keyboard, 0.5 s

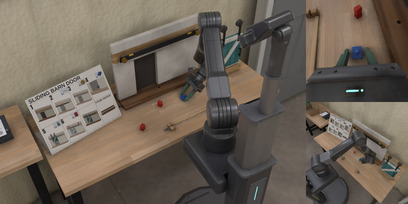R 114 1412 1588, -63 71 -31, -45 0 89, 46. Base. Camera 1430, -3 67 74, 100 4 0

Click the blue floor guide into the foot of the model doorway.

> x28
